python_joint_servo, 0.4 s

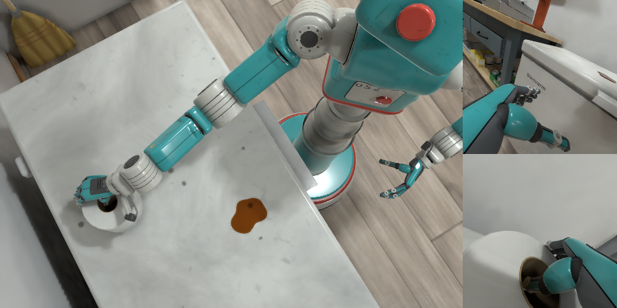R joints 43 36 10 50 -17 -50 59, 412 -496 927, 30 -26 -92, 25 -90 34, 31, tips 10 7 83, 15 48 83, 2 47 82, -8 45 81, -19 45 72. L joints -35 46 -24 105 13 20 91, 182 107 817, 20 -93 -31, -96 -25 14, 63, tips 10 8 81, 14 -69 82, 3 -70 83, -8 -70 80, -19 -69 68. Torso joints 392. Camera 448 -182 1865, -22 -6 -97, -25 97 -1
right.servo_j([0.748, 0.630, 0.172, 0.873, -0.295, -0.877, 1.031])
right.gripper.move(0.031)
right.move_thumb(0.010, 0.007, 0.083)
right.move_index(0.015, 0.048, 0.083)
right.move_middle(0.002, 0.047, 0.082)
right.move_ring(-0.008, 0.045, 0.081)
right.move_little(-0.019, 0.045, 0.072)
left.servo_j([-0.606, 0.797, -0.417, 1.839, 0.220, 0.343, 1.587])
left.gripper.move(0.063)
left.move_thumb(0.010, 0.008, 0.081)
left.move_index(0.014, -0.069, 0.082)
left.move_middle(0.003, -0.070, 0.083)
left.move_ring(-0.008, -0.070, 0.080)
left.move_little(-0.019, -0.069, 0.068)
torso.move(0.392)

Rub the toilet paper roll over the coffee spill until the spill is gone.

right.servo_j([0.737, 0.632, 0.179, 0.931, -0.281, -0.923, 1.011])
right.gripper.move(0.012)
right.move_thumb(0.013, 0.037, 0.074)
right.move_index(0.014, 0.030, 0.077)
right.move_middle(0.003, 0.037, 0.078)
right.move_ring(-0.007, 0.038, 0.078)
